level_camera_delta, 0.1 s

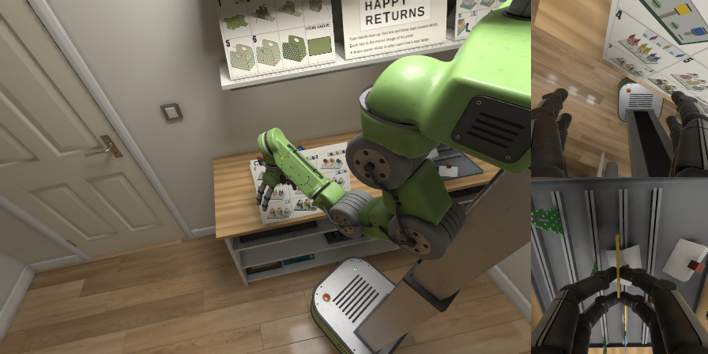R 786 818 978, -1 100 0, 17 0 -99, 0, tips 19 -7 146, 18 6 146, -18 5 145, -18 -5 146. L -25 711 573, -1 100 0, 79 1 62, 126, tips 18 74 147, 18 -74 147, -18 -74 147, -18 74 147. Base. Camera 932, -7 73 68, 100 10 0

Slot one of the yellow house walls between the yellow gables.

R497498499500500500500t500513494i500481490m500483491r500517491 L497501498500500499500 B518533498
